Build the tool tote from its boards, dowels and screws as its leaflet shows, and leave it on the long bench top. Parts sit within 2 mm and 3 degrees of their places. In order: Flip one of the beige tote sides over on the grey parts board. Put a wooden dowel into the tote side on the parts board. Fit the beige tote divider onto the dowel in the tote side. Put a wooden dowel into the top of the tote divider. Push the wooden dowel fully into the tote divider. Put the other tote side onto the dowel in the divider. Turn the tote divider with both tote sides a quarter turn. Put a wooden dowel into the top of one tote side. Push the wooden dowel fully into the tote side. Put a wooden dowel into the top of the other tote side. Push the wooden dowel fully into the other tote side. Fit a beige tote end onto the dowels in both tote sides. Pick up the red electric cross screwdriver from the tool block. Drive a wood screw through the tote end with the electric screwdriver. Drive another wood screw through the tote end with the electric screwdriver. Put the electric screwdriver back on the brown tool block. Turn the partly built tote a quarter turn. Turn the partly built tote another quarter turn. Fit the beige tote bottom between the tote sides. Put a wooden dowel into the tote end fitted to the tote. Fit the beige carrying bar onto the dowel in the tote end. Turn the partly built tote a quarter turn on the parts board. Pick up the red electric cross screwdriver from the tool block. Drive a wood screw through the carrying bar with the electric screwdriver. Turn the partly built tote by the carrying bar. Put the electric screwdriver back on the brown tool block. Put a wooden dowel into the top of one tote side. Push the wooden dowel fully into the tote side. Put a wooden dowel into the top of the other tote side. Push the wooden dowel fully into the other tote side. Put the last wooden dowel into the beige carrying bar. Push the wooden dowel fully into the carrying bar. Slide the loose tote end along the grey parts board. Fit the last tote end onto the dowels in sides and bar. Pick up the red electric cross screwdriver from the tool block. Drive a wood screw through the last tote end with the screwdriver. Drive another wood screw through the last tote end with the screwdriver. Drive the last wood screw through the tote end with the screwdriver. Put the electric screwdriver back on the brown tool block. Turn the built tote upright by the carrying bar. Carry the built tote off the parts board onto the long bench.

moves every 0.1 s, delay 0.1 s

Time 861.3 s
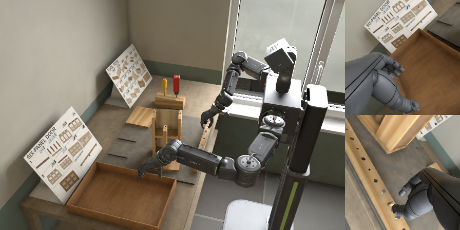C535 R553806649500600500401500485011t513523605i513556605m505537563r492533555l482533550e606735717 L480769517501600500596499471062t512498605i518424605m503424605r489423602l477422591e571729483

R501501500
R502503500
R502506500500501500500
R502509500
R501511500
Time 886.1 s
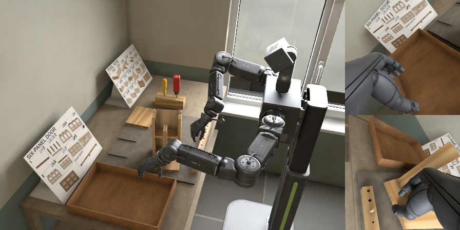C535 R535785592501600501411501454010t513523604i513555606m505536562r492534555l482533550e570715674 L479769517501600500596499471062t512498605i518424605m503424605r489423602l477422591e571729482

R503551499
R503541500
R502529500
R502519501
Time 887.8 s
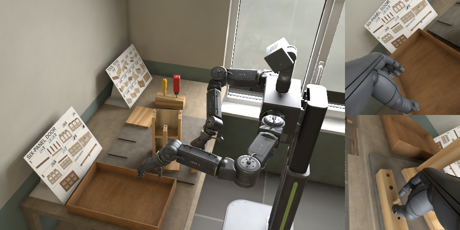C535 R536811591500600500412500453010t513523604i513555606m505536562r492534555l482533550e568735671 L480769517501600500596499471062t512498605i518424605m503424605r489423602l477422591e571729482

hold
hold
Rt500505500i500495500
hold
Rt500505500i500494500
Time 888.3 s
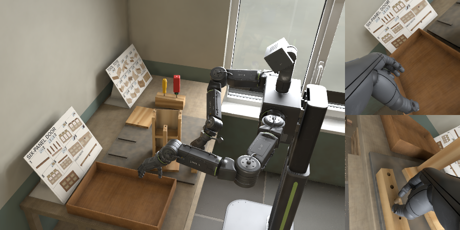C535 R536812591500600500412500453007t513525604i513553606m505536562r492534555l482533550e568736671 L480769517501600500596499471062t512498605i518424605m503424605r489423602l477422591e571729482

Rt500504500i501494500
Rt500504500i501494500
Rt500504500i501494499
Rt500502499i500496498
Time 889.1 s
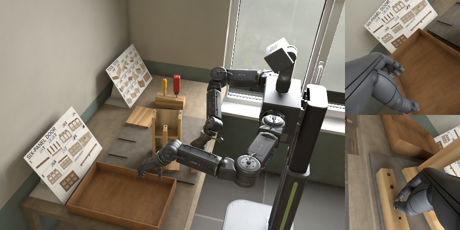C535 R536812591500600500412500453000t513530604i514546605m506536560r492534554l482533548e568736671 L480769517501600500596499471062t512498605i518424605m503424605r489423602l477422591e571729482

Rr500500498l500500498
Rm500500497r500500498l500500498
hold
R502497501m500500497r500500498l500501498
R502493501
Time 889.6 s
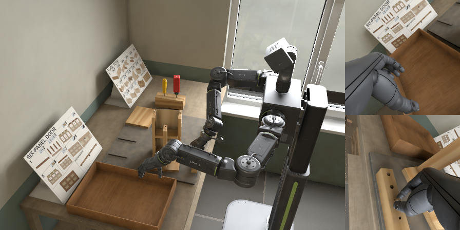C535 R536812591500600500412500453000t513530604i514546605m506537556r492534551l482533546e568736671 L480769517501600500596499471062t512498605i518424605m503424605r489423602l477422591e571729482

R502486500
R501477500m500501499r500501499l500501499
R501467500
R500457500500499500500e501467503
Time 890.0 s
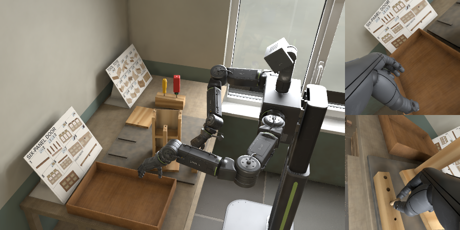C535 R536807591500600500412500453000t513530604i514546605m506537554r492534549l482534544e568733671 L480769517501600500596499471062t512498605i518424605m503424605r489423602l477422591e571729482

R499448500e502461501
R497441500r500501499e505455503
R496435500
R496433500
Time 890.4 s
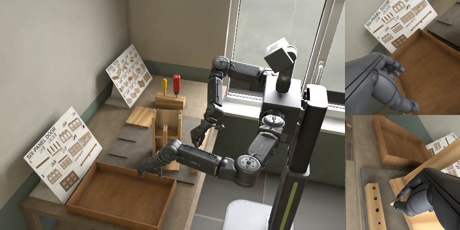C535 R535789591499600500412500452000t513530604i514546605m506538554r492535548l482535544e569721673 L480769517501600500596499471062t512498605i518424605m503424605r489423602l477422591e571729482

R496431499500499500500
R496431499
R495432499e512464500
R495433500500499500500
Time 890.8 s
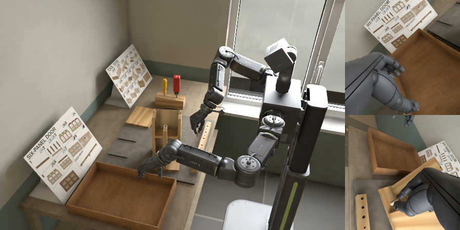C535 R533766591499600500413500451000t513530604i514546605m506538554r492535548l482535544e572707674 L480769517501600500596499471062t512498605i518424605m503424605r489423602l477422591e571729483

R491438499500498500500
R483447498500497500500
R469461496500496500500
R455475495500495500500
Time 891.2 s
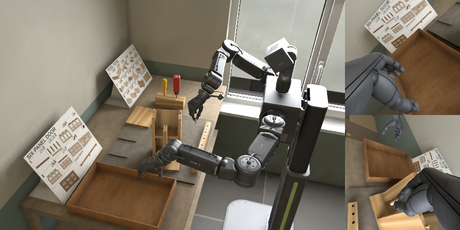C535 R529745590500600500414500449000t513530604i514546605m506538554r492535548l482535544e576698674 L480769517501600500596499471062t512498605i518424605m503424605r489423602l477422591e571729483

R444488493500494500500
R438495492500493500500e483521463
R439501493500493501500e483523458
R444505494500494501500e486524456
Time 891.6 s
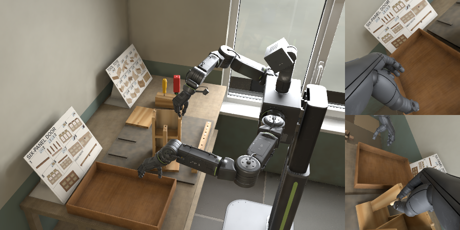C535 R510740587501600501418501443000t513530604i514546605m506538554r492535548l482535544e572702665 L479769517501600500596499471062t512498605i518424605m503424605r489423602l477422591e571729483

R457510496500495502500
R471515498
R484517499500498502500
R494515501
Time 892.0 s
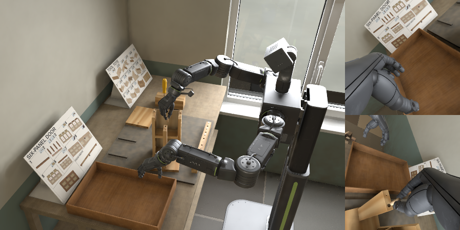C535 R495744586501600500422501438000t513530604i514546605m506538554r492535548l482535544e567709652 L479769517501600500596499471062t512498605i518424605m503424605r489423602l477422591e571729482

R499510501
hold
R502502501
hold
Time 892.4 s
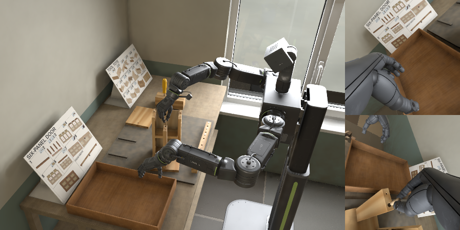C535 R494747586500600500422500438000t513530604i514546605m506538554r492535548l482535544e567712651 L480769517501600500596499471062t512498605i518424605m503424605r489423602l477422591e571729482

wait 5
R503499501
hold
hold
hold
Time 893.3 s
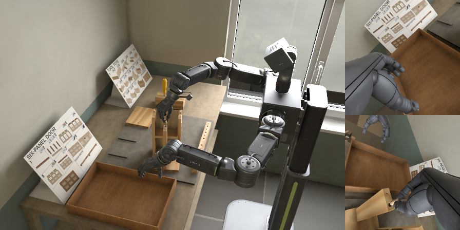C535 R494747586500600501422500438000t513530604i514546605m506538554r492535548l482535544e567712652 L480769517501600500596499471062t512498605i518424605m503424605r489423602l477422591e571729482

R501500501500500499500
R500501502499500499500
R499503502499500498500
R499504502498500498500
R500505502
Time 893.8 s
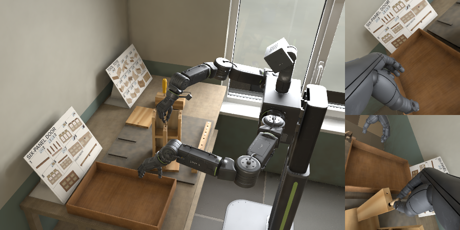C535 R494748586501600500422501438000t513530604i514546605m506538554r492535548l482535544e567712651 L480769517501600500596499471062t512498605i518424605m503424605r489423602l477422591e571729482

R501505501
R501504502
hold
hold
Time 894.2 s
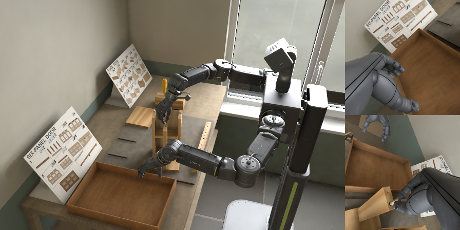C535 R493750586502600499422501438000t513530604i514546605m506538554r492535548l482535544e566714651 L479769517501600500596499471062t512498605i518424605m503424605r489423602l477422591e571729482

hold
hold
R503499500499500501500
R503500500499500502500
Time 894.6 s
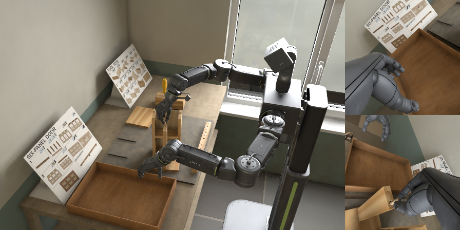C535 R493750586502600499422501438000t513530604i514546605m506538554r492535548l482535544e566714651 L480769517501600500596499471062t512498605i518424605m503424605r489423602l477422591e571729482

R503500500499500503500
R503501501499500503500
hold
R502501501499500501500
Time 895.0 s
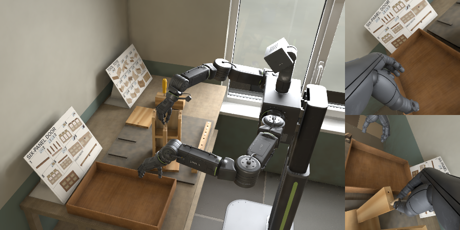C535 R493750586499600498422498438000t513530604i514546605m506538554r492535548l482535544e566714653 L480769517501600500596499471062t512498605i518424605m503424605r489423602l477422591e571729482

R502501501
hold
hold
hold
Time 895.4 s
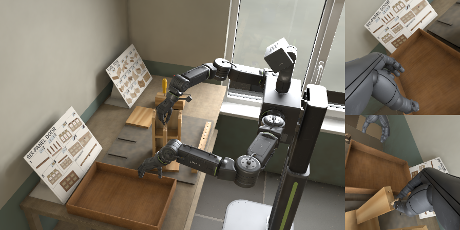C535 R493751586499600497422497438000t513530604i514546605m506538554r492535548l482535544e566714654 L480769517501600500596499471062t512498605i518424605m503424605r489423602l477422591e571729482

hold
R502501501
hold
R502501501500500501500
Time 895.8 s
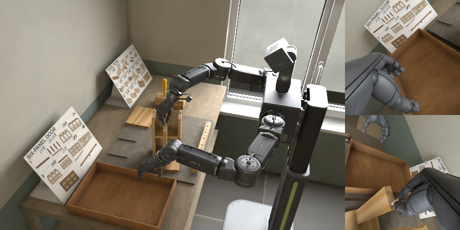C535 R493751586499600497422497438000t513530604i514546605m506538554r492535548l482535544e566714654 L480769517501600500596499471062t512498605i518424605m503424605r489423602l477422591e571729482

Rt502506498i501495498
Rt500502500i500498500
Rt500499500i500501500
Rt500498500i500501500
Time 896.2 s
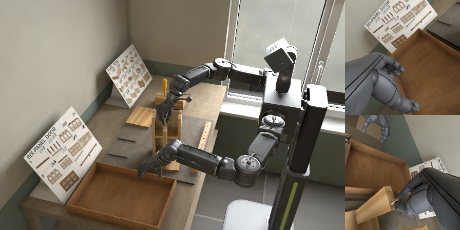C535 R493751586498600497422496438000t513530604i513547606m506538554r492535548l482535544e566714655 L480769517501600500596499471062t512498605i518424605m503424605r489423602l477422591e571729482

Rt500498500i500501500
Rt500497500i500502500
Rt500495500i499507500m500500501r500500501l500500501
Rt500493500i499509499m500499504
Rt500495500m500500504r500499505l501498503
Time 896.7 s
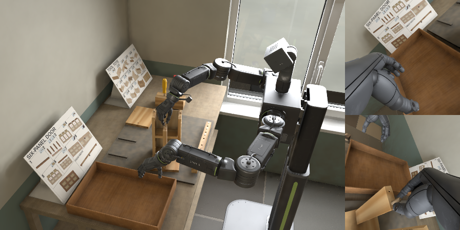C535 R493751586498600497422497438005t512526604i513550606m506538554r492535548l482535544e566714655 L480769517501600500596499471062t512498605i518424605m503424605r489423602l477422591e571729482

Ri500504500m500501503l501498503
Rm500501503l500499502
Rr500500502l500500501
Rl500500501
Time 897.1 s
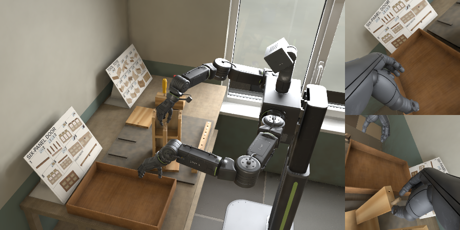C535 R493751586498600497422496438014t512521604i513558605m506538559r492534553l482533547e566714655 L480769517501600500596499471062t512498605i518424605m503424605r489423602l477422591e571729482

R502496501m499500501r500500502l500500501
R502493501l500500501
R503488502l500500501
R505486503m500499501l500500502
R508487505501501499500
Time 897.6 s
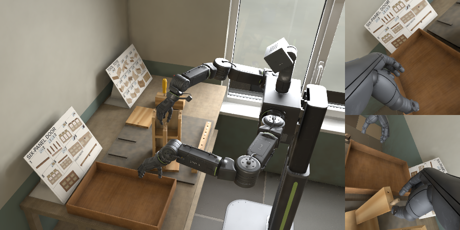C535 R493749586498600497422497438014t512521604i513558606m505538561r492534555l482533549e566714654 L479769517501600500596499471062t512498605i518424605m503424605r489423602l477422591e571729482

R511490507502501499500
R511495507503501499500m500500501e503490504
R510498506e502494505
R507500504501500499500e501496501
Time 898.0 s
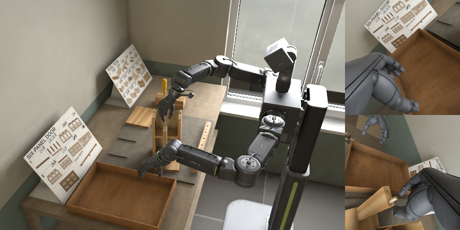C535 R496746588499600499421498438014t512521604i513558606m505537562r492534555l482533550e567711657 L480769517501600500596499471062t512498605i518424605m503424605r489423602l477422591e571729482

Re500500500
hold
hold
hold
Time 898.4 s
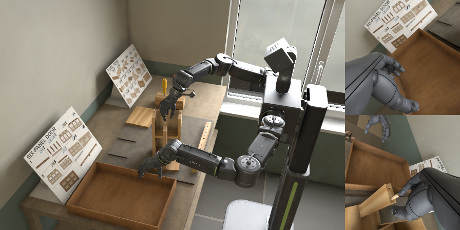C535 R497746589500600500421500438014t512521604i513558606m505537562r492534555l482533550e568709658 L479769517501600500596499471062t512498605i518424605m503424605r489423602l477422591e571729482

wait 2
R502500501
R502502501
R502504502
R502505502
R502505501
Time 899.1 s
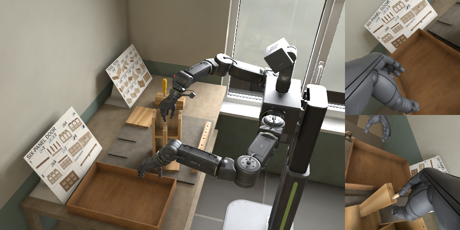C535 R497747589500600500421500438014t512521604i513558606m505537562r492534555l482533550e568710658 L480769517501600500596499471062t512498605i518424605m503424605r489423602l477422591e571729482

R502506501
R502507501
R502508501
R502509501
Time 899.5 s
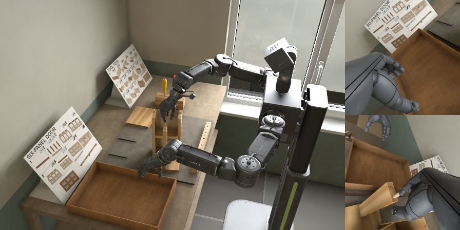C535 R497749589499600499421499438014t512521604i513558605m505537562r492534555l482533550e567711659 L480769517501600500596499471062t512498605i518424605m503424605r489423602l477422591e571729482

R502510501
R502510501i499500500
R502511501
R502511501
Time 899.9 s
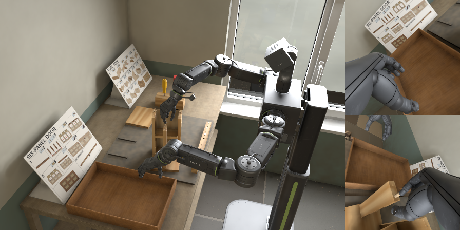C535 R498750589499600499421499438014t512521604i512558605m505537562r492534555l482533550e567712659 L480769517501600500596499471062t512498605i518424605m503424605r489423602l477422591e571729483

R501512501
R501513501
R501514501
R502515501
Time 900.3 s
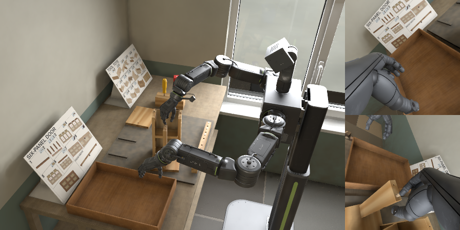C535 R497752589498600499421498438013t512521604i512557605m505537562r492534555l482533550e567713659 L480769517501600500596499471062t512498605i518424605m503424605r489423602l477422591e571729483

R502516501i500501501
R502518501502500498500
R500500501501500499500
R500500501
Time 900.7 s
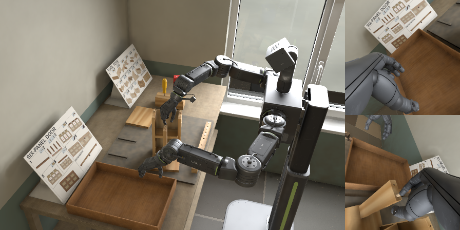C535 R498752589497600498421496439014t512521604i512557605m505537562r492534555l482533550e567713660 L480769517501600500596499471062t512498605i518424605m503424605r489423602l477422591e571729483

hold
Ri500501501
R503501502501500499500i500503501
Ri500504501
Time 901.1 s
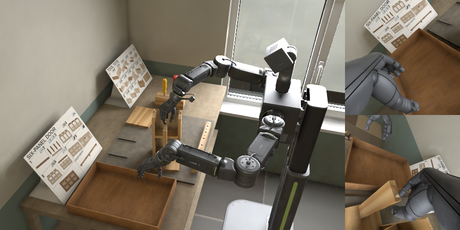C535 R497752589498600498421498438013t512521604i513556605m505537562r492534555l482533550e567713660 L479769517501600500596499471062t512498605i518424605m503424605r489423602l477422591e571729483

R503500501501500499500
R502496500501500499500
R502490500501500499500i499502500
R502483500
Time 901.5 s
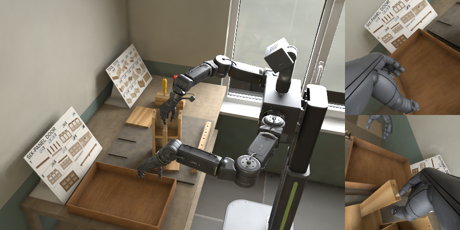C535 R497752589499600499421499438014t512521604i513558606m505537562r492534555l482533550e567713659 L480769517501600500596499471062t512498605i518424605m503424605r489423602l477422591e571729483

R503479501i499499499
R503480501
R502484501i500499500
hold
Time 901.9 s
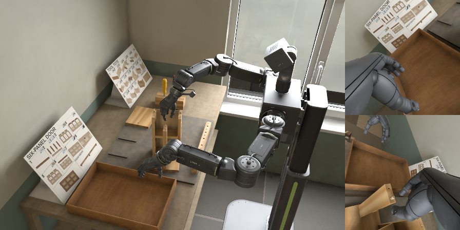C535 R498745589499600500421499438014t512521604i512558605m505537562r492534555l482533550e568710658 L480769517501600500596499471062t512498605i518424605m503424605r489423602l477422591e571729482

hold
hold
hold
B501500503
B506499513
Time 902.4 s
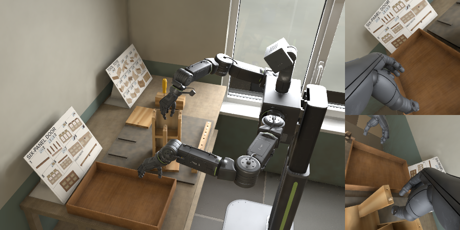C535 R497744589500600500421500438014t512521604i513558606m505537562r492534555l482533550e568709658 L479769517501600500596499471062t512498605i518424605m503424605r489423602l477422591e571729482

B514498530
B522497548
B528496561
B531496568
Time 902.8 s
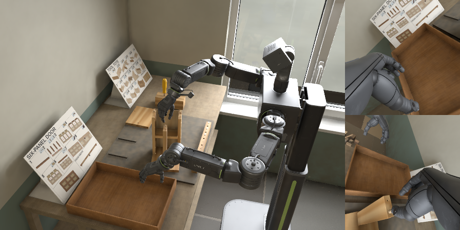C535 R494743580499600500426499433014t512521604i513558606m505537562r492534555l482533550e559709653 L482769507501600500598499479062t512498605i518424605m503424605r489423602l477422591e575729480

B532497570
B530497565
B525497555
B518497540
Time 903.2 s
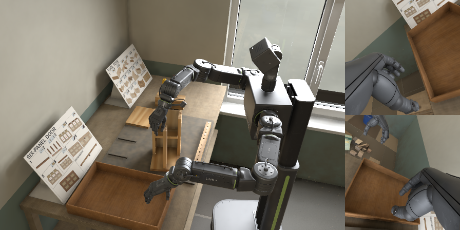C535 R487744556500600500440500420014t512521604i513558606m505537562r492534555l482533550e537709641 L489769482501600501600499498062t512498605i518424605m503424605r489423602l477422591e587729473

R503498503500500500500 B509499522
hold
R503498502
hold
